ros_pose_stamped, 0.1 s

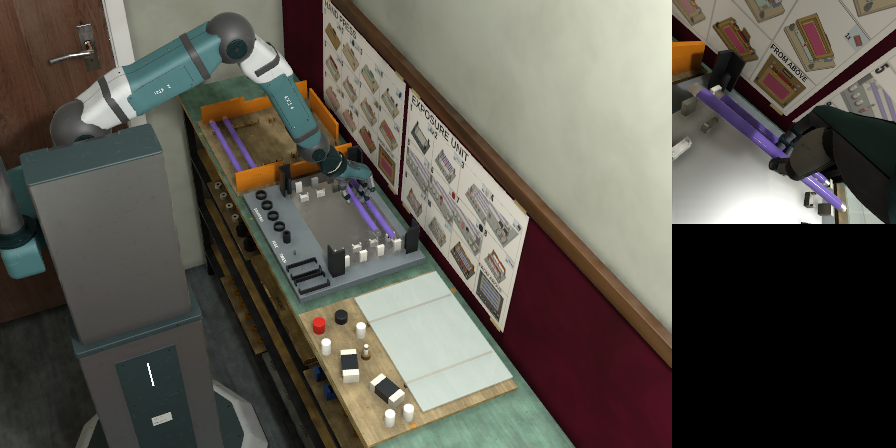R 65 -597 905, 1 0 -100, -3 -100 0, 11, tips 15 34 125, 21 58 126, 4 60 125. Base. Camera -1298 58 2225, 67 -30 -68, -40 -91 0
pose: {position: {x: 0.0647, y: -0.5971, z: 0.9048}, orientation: {x: 1.000, y: -0.013, z: 0.003, w: 0.000}}
gripper: {position: 0.0106}
thumb: {thumb_x: 0.0149, thumb_y: 0.0335, thumb_z: 0.1245}
index: {index_x: 0.0209, index_y: 0.0584, index_z: 0.1256}
middle: {middle_x: 0.0038, middle_y: 0.0598, middle_z: 0.1247}
base: {forward: 0.0000, left: 0.0000, turn_left: 0.000}

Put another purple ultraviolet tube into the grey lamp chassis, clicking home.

pose: {position: {x: 0.0587, y: -0.5960, z: 0.8920}, orientation: {x: 1.000, y: -0.018, z: 0.002, w: 0.000}}
gripper: {position: 0.0000}
thumb: {thumb_x: 0.0163, thumb_y: 0.0465, thumb_z: 0.1205}
index: {index_x: 0.0199, index_y: 0.0485, index_z: 0.1218}
middle: {middle_x: 0.0040, middle_y: 0.0560, middle_z: 0.1231}
base: {forward: -0.0003, left: 0.0000, turn_left: 0.000}
